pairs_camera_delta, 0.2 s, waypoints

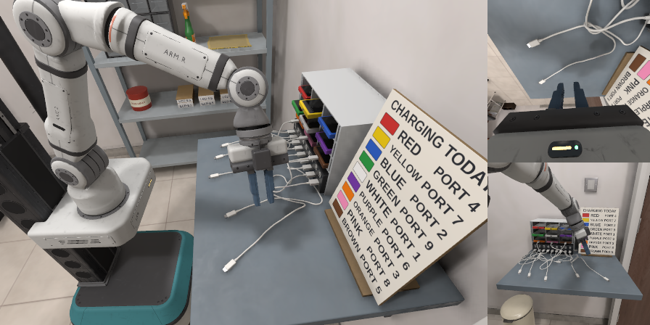R 41 74 528, 15 94 30, 98 -19 12, 19. Camera 508, -5 -75 -66

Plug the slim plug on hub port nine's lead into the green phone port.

position x=-31 y=+34 z=-24 rotation rx=+3.0 ry=+18.6 rz=+17.3
